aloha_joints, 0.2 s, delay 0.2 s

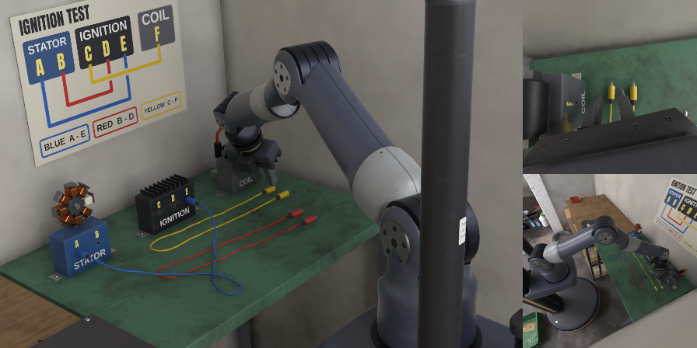R joints 18 69 43 -31 54 73, 694 -298 41, 15 -48 -86, -96 -27 -2, 28. Torso joints 454. Base. Camera -522 882 774, 66 -64 -39, -71 -70 -5
[0.307, 1.205, 0.748, -0.538, 0.942, 1.266, 0.25, 0.454, 0.000, 0.000, 0.000]

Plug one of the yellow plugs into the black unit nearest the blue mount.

[0.315, 1.261, 0.707, -0.544, 0.929, 1.275, 0.25, 0.454, 0.000, 0.000, 0.000]
